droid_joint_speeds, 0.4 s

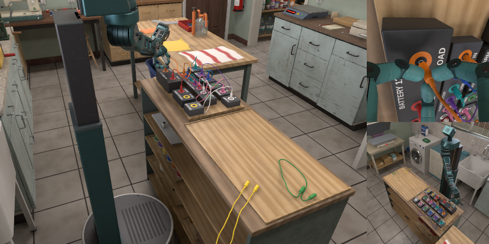R joints -55 57 44 20 -100 83, 429 474 992, 35 -9 -93, 84 -42 35, 13, tips 0 -14 135, 13 7 135, -13 7 135. Torso joints 739. Base. Camera -169 -1163 1717, 34 77 -54, 92 -40 1

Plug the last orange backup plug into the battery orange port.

[0.00, 0.02, 0.06, 0.01, -0.08, 0.03, 0.89, 0.000, -0.003, 0.002, 0.007, 0.002, 0.006, -0.008, 0.002, 0.006, 0.000, 0.000, 0.000, 0.000]
